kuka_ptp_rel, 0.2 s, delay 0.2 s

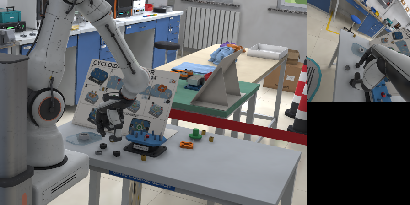R joints 27 8 136 38 57 -143, 431 -42 904, 1 -1 -100, 50 86 0, 21, tips 23 37 154, 24 96 156, 8 62 105, -14 57 93, -31 56 84. Torso joints 536. Base. Camera -1169 -852 1565, 89 36 -27, 39 -92 7

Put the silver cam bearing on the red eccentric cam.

PTP_REL {A1 -0.39, A2 1.31, A3 0.72, A4 1.73, A5 -1.40, A6 -2.15}
GRIP(20.6)
